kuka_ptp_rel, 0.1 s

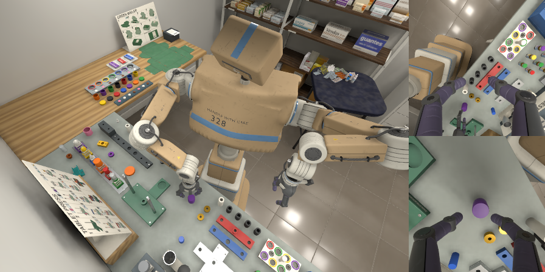R joints 89 6 -120 98 -60 -5 62, 323 -113 79, -1 -1 -100, -49 87 0, 48, tips 0 -32 146, 0 32 147. L joints 129 37 -113 136 -70 22 27, 286 247 301, 1 0 -100, 93 36 1, 37, tips 0 27 146, 0 -27 147. Torso joints 616. Base. Camera 676 43 1081, -58 -16 -80, -32 95 4

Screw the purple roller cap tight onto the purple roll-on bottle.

R: PTP_REL {A1 -0.28, A2 -0.24, A3 -0.07, A4 -0.56, A5 0.11, A6 0.00, A7 -0.25}
L: GRIP(37.4)
